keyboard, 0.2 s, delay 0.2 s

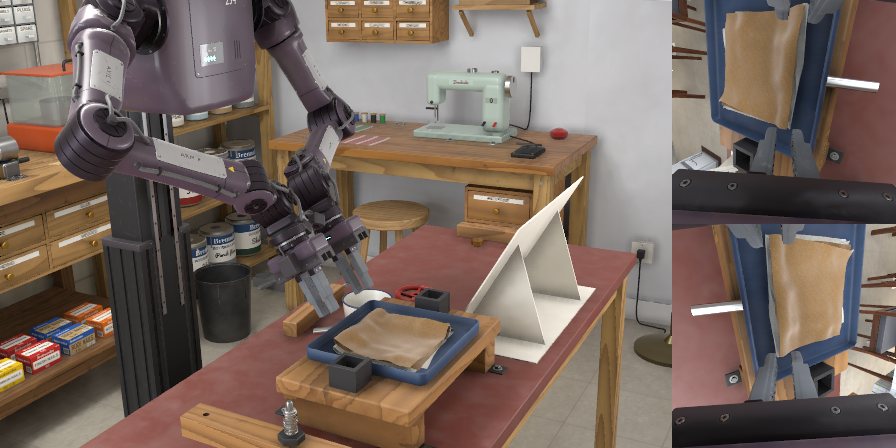R -39 588 1381, 45 85 -27, 73 -52 -44, 16. L 25 589 1485, 45 85 -28, -73 53 43, 16. Base. Camera 1476, -1 30 95, 100 4 0

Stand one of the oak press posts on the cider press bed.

R> a9 r1 w44 i2 e7 j1 z15 L> d17 w41 k6 q8 j3
